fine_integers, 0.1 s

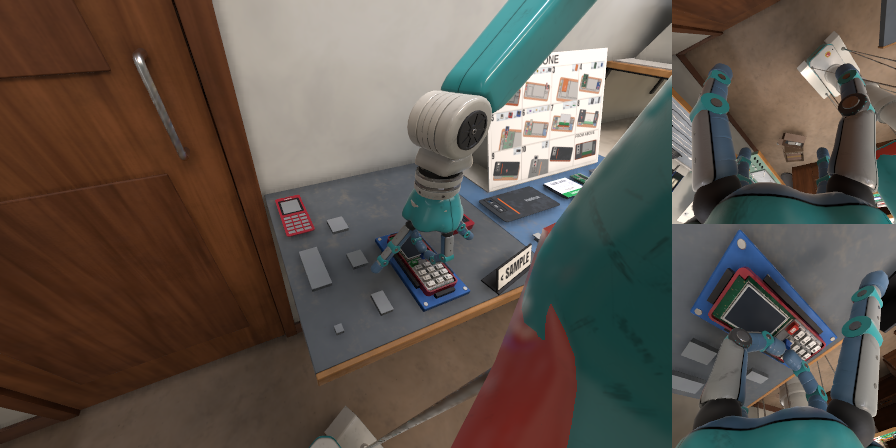R 217 -356 842, -14 1 -99, -90 41 13, 2, tips 0 -8 111, 91 0 113, 0 8 111, -94 0 111. L 452 200 1199, 0 0 -100, 0 -100 0, 126, tips 0 73 123, 73 0 123, 0 -73 123, -73 0 123. Base. Head -45 43. Camera 135 -59 1164, 52 -52 -68, -71 -71 0
21709,-35610,84187,16465,-25332,-1287,234,0,-784,11098,9058,0,11336,0,790,11120,-9401,0,11060,45205,19951,119871,31404,0,-40,12610,0,7271,12312,7279,0,12308,0,-7278,12309,-7279,0,12308,0,0,0,-7844,7510

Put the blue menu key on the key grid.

21775,-35612,83717,16460,-25337,-1294,64,0,-733,11078,9435,0,10928,0,609,11007,-9399,0,11075,45197,19949,119881,31404,1,-44,12610,0,7273,12311,7279,0,12309,0,-7278,12309,-7280,0,12308,6,-2,-1,-7841,7510
